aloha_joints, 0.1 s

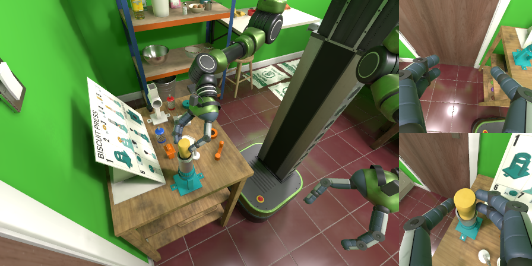R joints -13 1 89 59 -59 41, 599 3 236, 76 31 -57, 38 -92 0, 30, tips 0 -24 145, 12 24 147, -12 23 147. L joints 51 -14 105 63 -102 19, 437 354 243, 81 -9 -57, -11 -99 0, 82, tips 0 50 146, 12 -49 147, -12 -49 147. Torso joints 817. Base. Camera 743 302 662, -36 -55 -76, -85 53 1
[0.889, -0.244, 1.824, 1.108, -1.780, 0.329, 0.65, 0.000, 0.050, 0.146, 0.012, -0.049, 0.147, -0.012, -0.049, 0.147, -0.232, 0.015, 1.550, 1.036, -1.023, 0.713, 0.24, 0.000, -0.024, 0.145, 0.012, 0.024, 0.147, -0.012, 0.023, 0.147, 0.817, 0.000, 0.000, 0.000]

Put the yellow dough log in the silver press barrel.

[0.889, -0.244, 1.824, 1.108, -1.780, 0.329, 0.65, 0.000, 0.050, 0.146, 0.012, -0.049, 0.147, -0.012, -0.049, 0.147, -0.233, 0.021, 1.499, 1.060, -1.000, 0.670, 0.12, 0.000, -0.021, 0.144, 0.012, 0.022, 0.146, -0.012, 0.020, 0.146, 0.817, 0.000, 0.000, 0.000]
